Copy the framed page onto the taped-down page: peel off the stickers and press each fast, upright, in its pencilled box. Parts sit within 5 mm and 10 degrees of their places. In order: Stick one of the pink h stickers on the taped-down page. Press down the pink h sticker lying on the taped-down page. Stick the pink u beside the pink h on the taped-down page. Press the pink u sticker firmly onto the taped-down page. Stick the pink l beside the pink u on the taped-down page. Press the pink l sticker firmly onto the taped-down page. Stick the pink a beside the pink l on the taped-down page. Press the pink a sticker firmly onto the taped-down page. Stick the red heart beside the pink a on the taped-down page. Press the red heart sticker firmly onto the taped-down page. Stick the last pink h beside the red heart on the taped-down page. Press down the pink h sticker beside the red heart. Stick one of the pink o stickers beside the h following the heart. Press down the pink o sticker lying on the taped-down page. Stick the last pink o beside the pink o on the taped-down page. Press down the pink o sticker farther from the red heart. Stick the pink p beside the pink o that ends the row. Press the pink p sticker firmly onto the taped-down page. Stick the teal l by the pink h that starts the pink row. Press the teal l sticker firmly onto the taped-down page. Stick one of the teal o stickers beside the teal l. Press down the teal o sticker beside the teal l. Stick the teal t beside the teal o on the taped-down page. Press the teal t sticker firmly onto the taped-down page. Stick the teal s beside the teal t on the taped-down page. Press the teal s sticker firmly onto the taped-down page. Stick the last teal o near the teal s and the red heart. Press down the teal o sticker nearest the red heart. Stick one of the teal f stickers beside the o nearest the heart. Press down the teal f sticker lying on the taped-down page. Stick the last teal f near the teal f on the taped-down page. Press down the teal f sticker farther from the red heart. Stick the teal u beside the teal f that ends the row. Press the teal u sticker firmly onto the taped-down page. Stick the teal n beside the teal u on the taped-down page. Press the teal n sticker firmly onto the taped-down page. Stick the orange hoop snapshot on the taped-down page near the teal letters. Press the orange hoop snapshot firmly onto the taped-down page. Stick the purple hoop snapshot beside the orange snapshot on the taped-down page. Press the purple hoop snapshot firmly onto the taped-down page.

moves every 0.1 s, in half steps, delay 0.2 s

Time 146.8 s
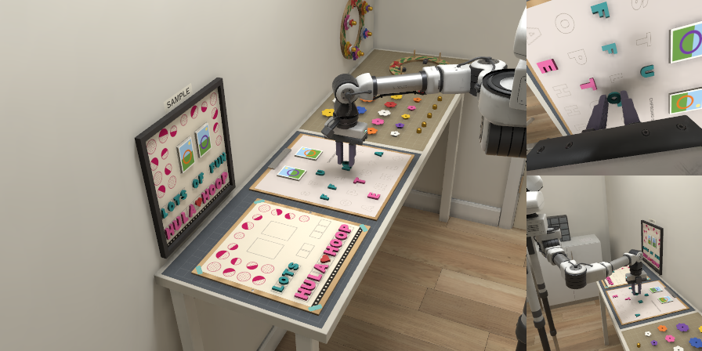C533 R540727598501600501412500547024e631665596

R454500392
R454500392499500502500
R452500392e426514499
R452500392e417516495
R452500390e412514492
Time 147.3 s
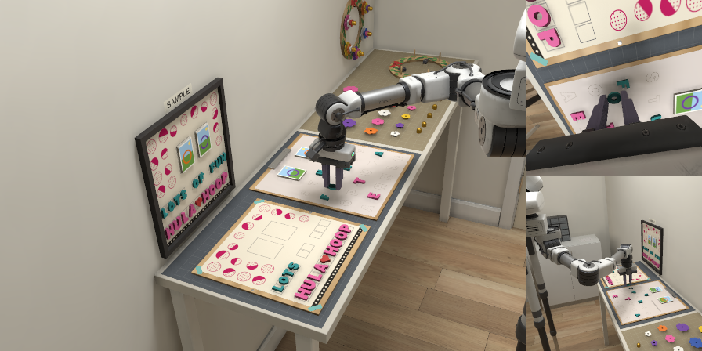C533 R528727570500600500412500547024e616668598

R454500392e404510485
R454500392e403510479
R452500392
R452500392
R456502397
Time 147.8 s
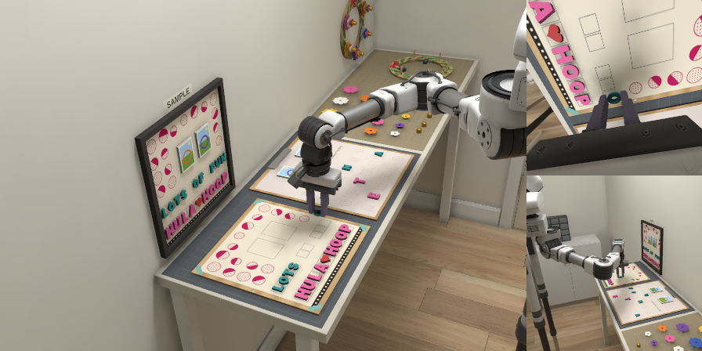C533 R516727542500600500412500547024e592671595

R460506407
R469508429
R480508451e459512475
R490504476
hold
